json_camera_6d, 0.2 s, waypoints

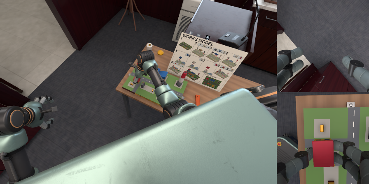R -10 -84 849, -20 38 90, 43 -79 43, 25, tips 0 -21 145, 12 22 146, -12 21 146. L -388 83 549, -18 4 98, 19 98 -1, 66, tips 0 42 145, 12 -41 147, -12 -41 147. Base. Camera 830, 0 -46 -89
{"right": {"position": [-0.010, -0.084, 0.849], "rotation": [-0.879, -0.477, 0.005, 0.433, -0.792, 0.431], "gripper": 0.025, "thumb": [0.000, -0.021, 0.145], "index": [0.012, 0.022, 0.146], "middle": [-0.012, 0.021, 0.146]}, "left": {"position": [-0.388, 0.083, 0.549], "rotation": [0.967, -0.181, 0.181, 0.185, 0.983, -0.006], "gripper": 0.066, "thumb": [0.000, 0.042, 0.145], "index": [0.012, -0.041, 0.147], "middle": [-0.012, -0.041, 0.147]}, "base": [0.000, 0.000, 0.000]}

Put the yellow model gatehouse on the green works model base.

{"right": {"position": [-0.045, -0.080, 0.883], "rotation": [-0.877, -0.480, 0.008, 0.438, -0.794, 0.421], "gripper": 0.009, "thumb": [0.000, -0.007, 0.140], "index": [0.012, 0.012, 0.143], "middle": [-0.012, 0.010, 0.143]}, "left": {"position": [-0.388, 0.083, 0.549], "rotation": [0.967, -0.180, 0.181, 0.185, 0.983, -0.006], "gripper": 0.066, "thumb": [0.000, 0.043, 0.145], "index": [0.012, -0.042, 0.147], "middle": [-0.012, -0.040, 0.147]}, "base": [0.000, 0.000, 0.000]}
